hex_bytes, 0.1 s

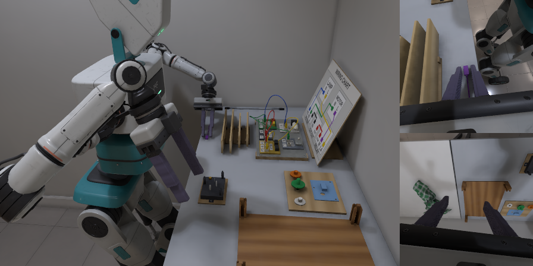R -42 423 567, 41 90 -13, 31 0 95, 89. L -1 682 1263, -9 76 -65, -99 -1 13, 23. Base. Camera 699, -2 47 88, 100 5 0

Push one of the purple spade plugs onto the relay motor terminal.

8008008008008008004E1800800800800800800FFF800800800
